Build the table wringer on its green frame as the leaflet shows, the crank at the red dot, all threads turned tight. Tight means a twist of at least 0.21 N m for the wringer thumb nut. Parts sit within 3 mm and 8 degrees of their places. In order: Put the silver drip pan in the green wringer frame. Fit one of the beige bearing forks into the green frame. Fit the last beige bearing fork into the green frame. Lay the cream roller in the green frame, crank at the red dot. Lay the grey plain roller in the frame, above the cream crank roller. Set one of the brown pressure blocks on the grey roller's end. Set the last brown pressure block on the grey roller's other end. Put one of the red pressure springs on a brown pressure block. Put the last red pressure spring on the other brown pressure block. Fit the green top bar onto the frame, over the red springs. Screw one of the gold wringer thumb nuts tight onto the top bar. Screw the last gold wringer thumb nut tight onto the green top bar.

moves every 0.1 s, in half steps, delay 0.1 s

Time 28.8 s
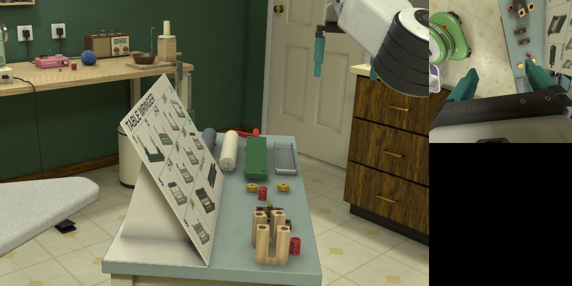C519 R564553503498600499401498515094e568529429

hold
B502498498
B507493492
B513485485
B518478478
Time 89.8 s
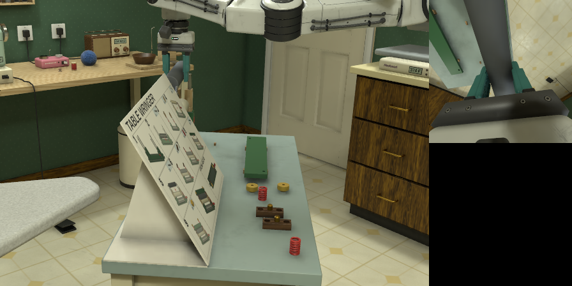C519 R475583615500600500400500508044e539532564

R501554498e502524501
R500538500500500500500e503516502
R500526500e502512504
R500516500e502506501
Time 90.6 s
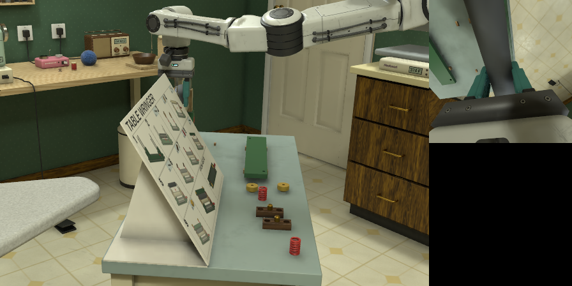C519 R475599615500600500400500508044e541540564

hold
hold
hold
hold
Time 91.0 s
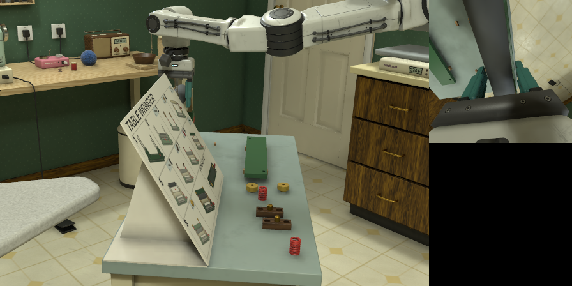C519 R475599615500600500400500509058e541540565

R501486498
R501468498
R507446490498504503500
R514430478496510507484
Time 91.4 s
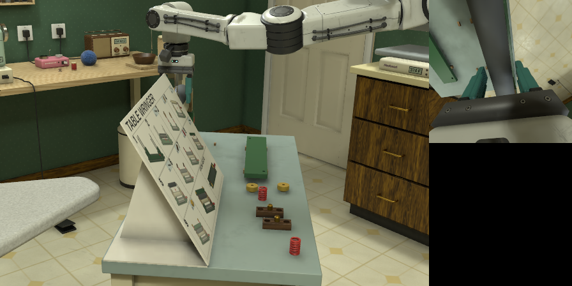C519 R476595615500600499400500509058e540539564

R528434456491520511500e510472433
R541450436487526513500e520476410
R550470423486530515500
R553482418486530515500
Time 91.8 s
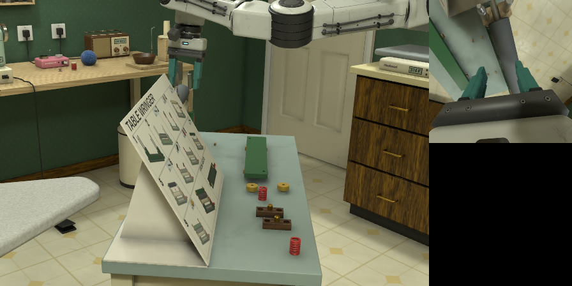C519 R484582602488599492404491527051e544533545

R555492414486530515500
R555500414486532515500
R555508414486532515500e563496403
R554514416486530515500
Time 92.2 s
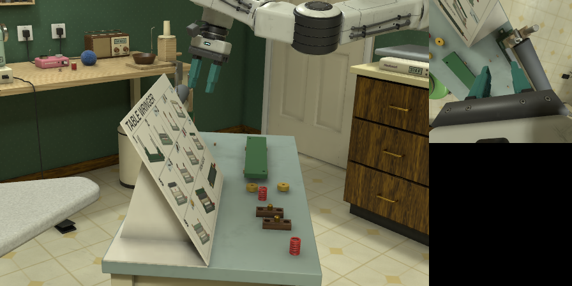C519 R494581586476596487413485547042e553533529

R554518416486530515500
R555520419487530516500
R554522421486530517500
R552524419485530516500
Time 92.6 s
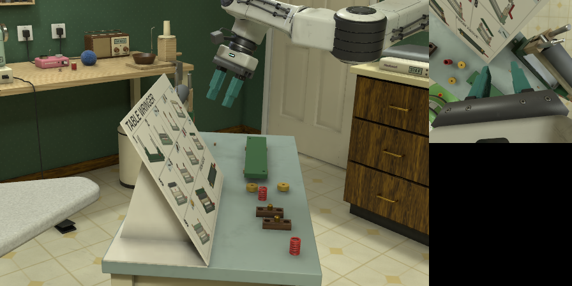C519 R506585569461591484428481567042e569534509

R551526421486532515500
R551528421486532515500e617496437
R553530422487530516500e626494446
R552532424487530516500
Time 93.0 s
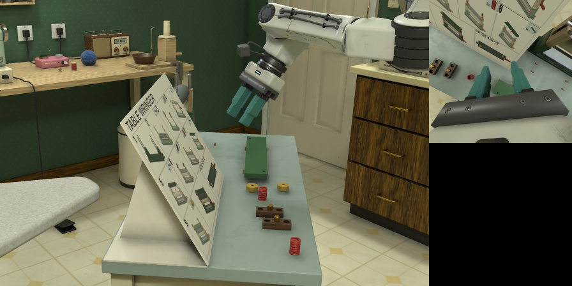C519 R517591552447583486448481584042e593534494

R552534424486530517500
R551536426485530516500
R550540427485530516500
R547542428487530516500
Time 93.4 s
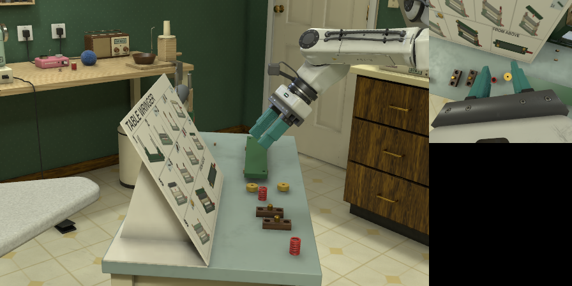C519 R528599536434575491471486595042e621533487

R547546428487530516500
R545548431486530517500
R541552436487530516500
R537552443489528514500
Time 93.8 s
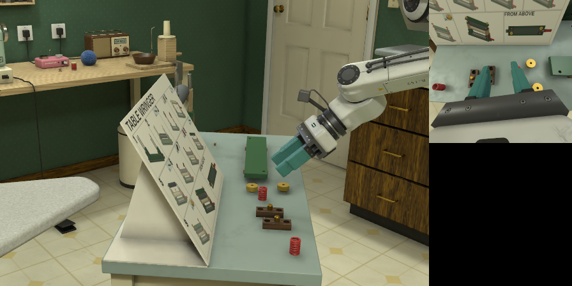C519 R537609521424565499494494600042e643528487

R527542458491522511500
R516528475494514506500
R507512490498506503500
hold
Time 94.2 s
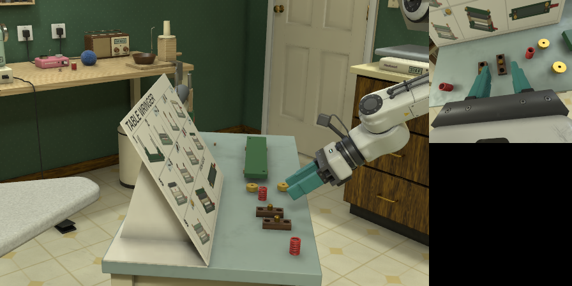C519 R543617512421561506508500600042e650528488

hold
hold
hold
R494508501
R487520501
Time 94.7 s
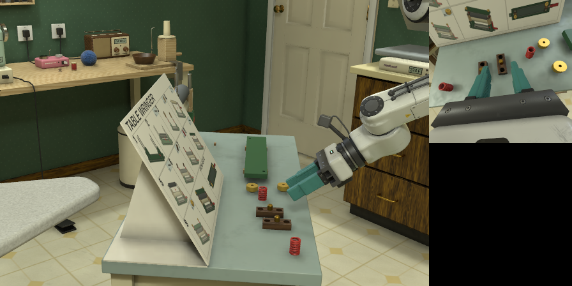C519 R543617513420560507508500600042e650528488

R480532501
R477536502
R480536501
R484532502
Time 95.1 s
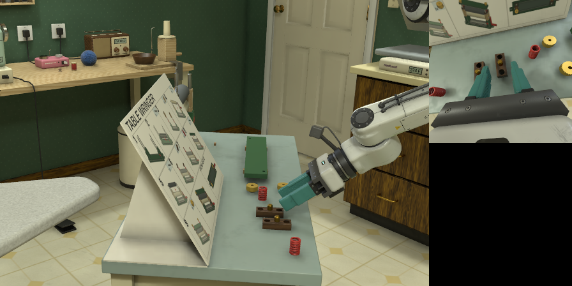C519 R538624513420560507508500600042e646534488

R491526499
R496518500
R497510501
hold
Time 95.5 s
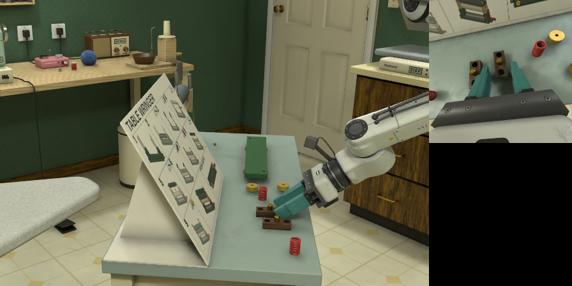C519 R537629513420560507508500600042e644539488

hold
R502500501498500499467
hold
R500500500500500500500
hold
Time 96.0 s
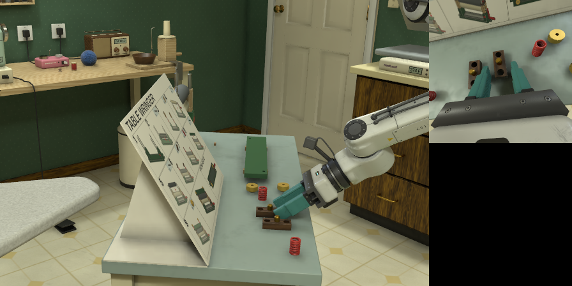C519 R536629513421560506508501600041e644540488

hold
hold
hold
hold
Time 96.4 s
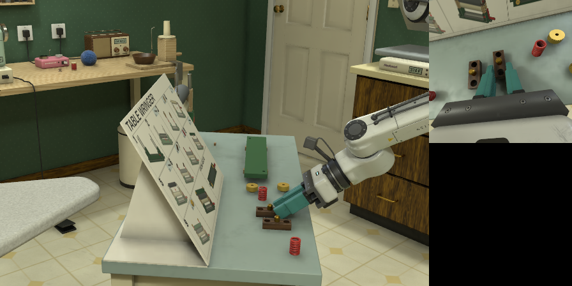C519 R536629513420560506508500600023e644540488

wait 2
Re508508503
Re511514505
Re513516506
Re513516506
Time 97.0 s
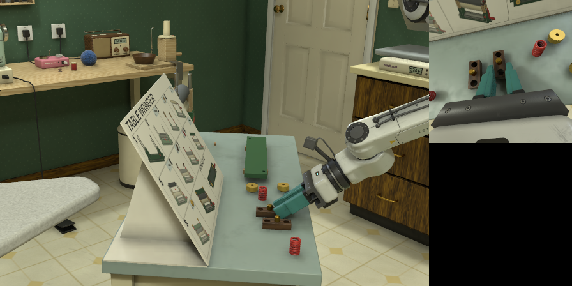C519 R536629513420560506508500600023e645541489

R500496500
R499482502e509498501
R495464508
R482442524
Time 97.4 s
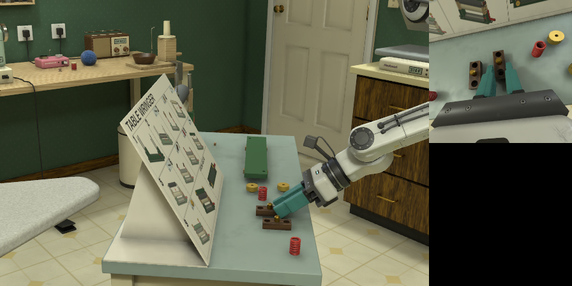C519 R536628513421560506508500600023e647543490

R468424541
R462416552
R459414557e473490494
R456414560e466494494
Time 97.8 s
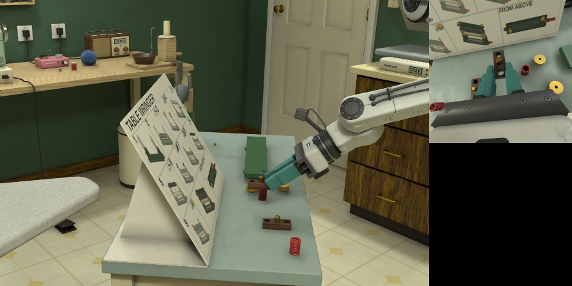C519 R529611522421561506508500600023e643537488

R455416562e454494494
R453418562e445492493
R453420562e433492497
R451422564e425490499
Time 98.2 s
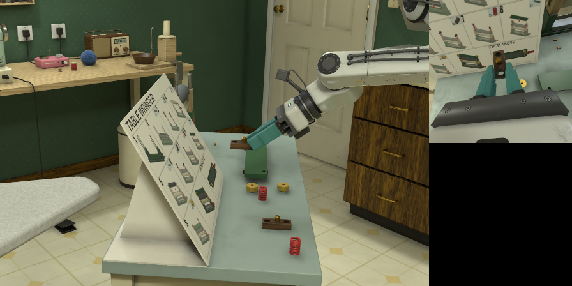C519 R521595534421561506508500600023e635536487

R450424566e416494505
R447426568e411500509
R445430569
R444434571
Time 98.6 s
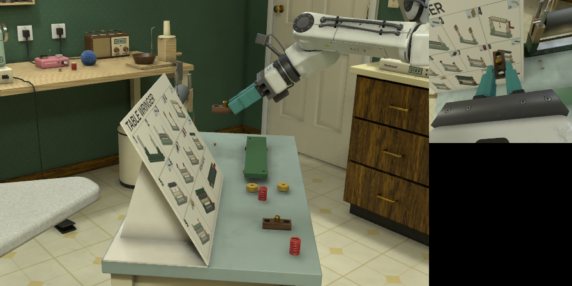C519 R509577549421561506508500600023e611533488

R442436572
R438444574
R435454575
R437470568
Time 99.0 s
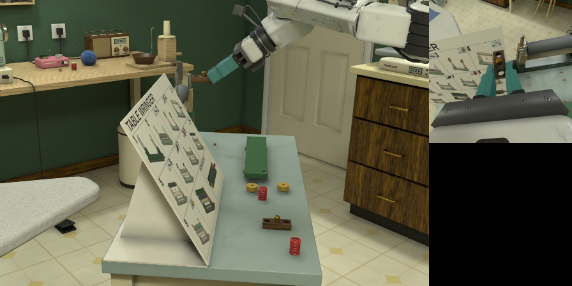C519 R497566563421561506508500600023e594528493

R445486560
R459498540
R470508528
R467522529
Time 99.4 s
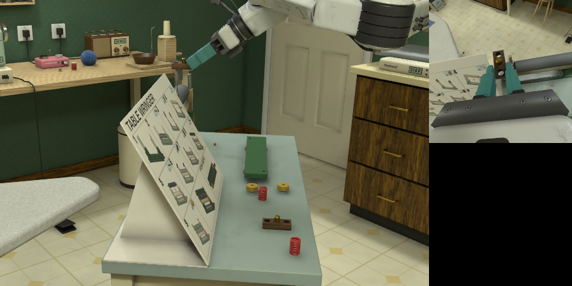C519 R486562575421561506508500600023e577526502

R458532535
R465534528
R477526516
R491514506
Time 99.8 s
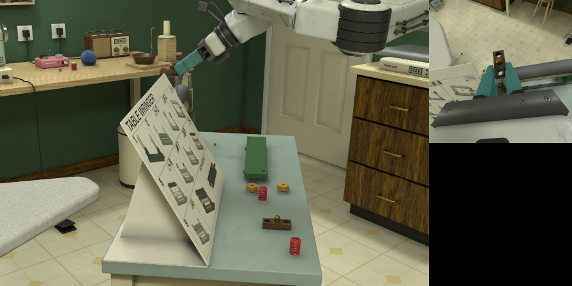C519 R478568582421560506508500600023e570530508

R498504503
hold
hold
R501510498
